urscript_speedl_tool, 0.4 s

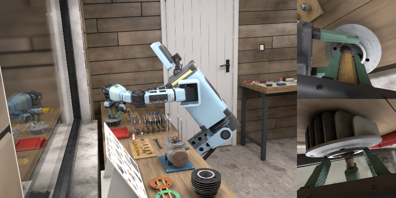R -317 608 2069, -41 53 -74, 87 0 -48, 69. L -313 582 2065, 8 98 20, -48 22 -85, 25. Base. Camera 672, -1 23 97, 100 6 0

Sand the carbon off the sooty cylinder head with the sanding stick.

speedl(in_tool([0.000, 0.000, 0.000, 0.00, 0.00, 0.00]), a=5) # right
rq_move(119) # right
speedl(in_tool([-0.046, 0.080, -0.021, 0.00, 0.00, 0.00]), a=5) # left
rq_move(254) # left
set_base([0.000, 0.000, 0.000])
